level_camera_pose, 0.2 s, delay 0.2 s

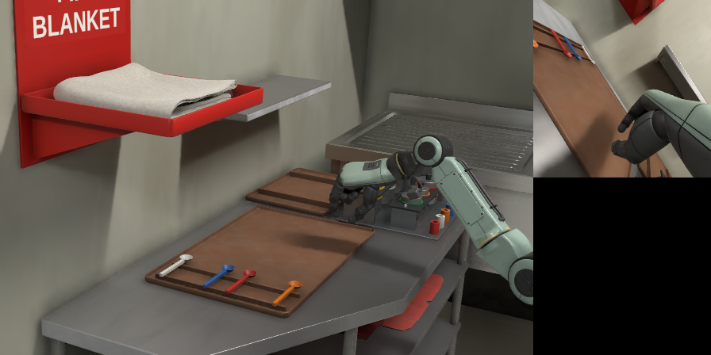R 211 628 1759, -21 91 34, -95 -28 15, 8, tips 19 37 149, 21 76 150, 8 53 89, -13 48 79. Base. Camera 716, 1 30 95, 100 -5 0
R553657690479591534405472515008t500500500i500500500m500500500r500500500 B500500500

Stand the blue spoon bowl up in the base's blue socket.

R533659674481597517408476530009r500500499
